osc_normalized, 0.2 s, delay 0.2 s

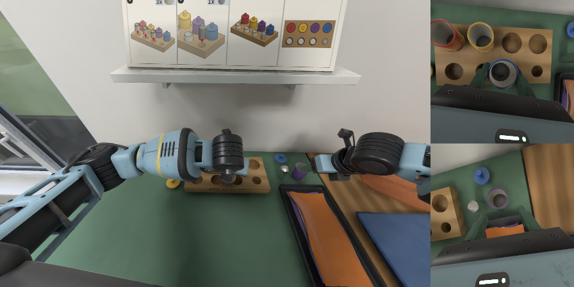R 550 -290 100, 46 5 -89, 11 -99 0, 66. L 513 7 93, 46 -4 -89, -8 -100 0, 54. Base. Head 8 42. Camera 193 12 506, 74 10 -67, 14 -99 0

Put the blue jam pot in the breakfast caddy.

[0.000, 0.000, 0.000, 0.000, 0.000, 0.000, -0.21, 0.094, -0.192, -0.004, 0.000, 0.000, 0.000, 0.15, 0.000, 0.000, 0.000, 0.000, 0.000]
